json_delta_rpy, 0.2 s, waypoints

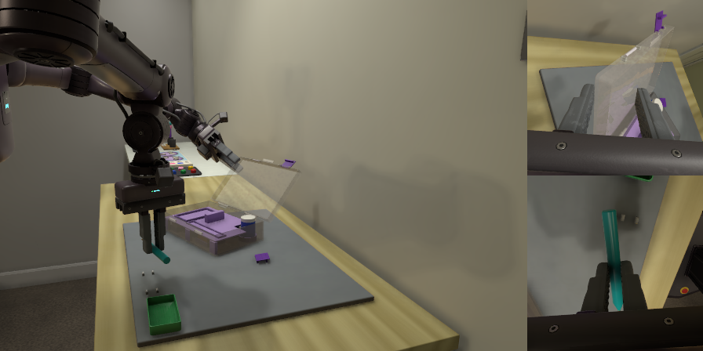R 358 -244 81, 0 0 -100, -99 -16 0, 12. L 655 78 149, 42 -77 -48, -46 -64 62, 42. Base. Camera 218 -971 375, 43 87 -22, 90 -44 1

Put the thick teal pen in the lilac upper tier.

{"right": {"position": {"x": 15.3, "y": 13.6, "z": 5.3}, "rotation": {"roll": -0.4, "pitch": -0.1, "yaw": 18.5}, "grip": 0.08}, "left": {"position": {"x": 0.6, "y": 0.2, "z": -0.8}, "rotation": {"roll": 0.0, "pitch": 0.1, "yaw": 0.0}}, "base": {"forward": 0.0, "left": 0.1, "turn_left": 0.0}}
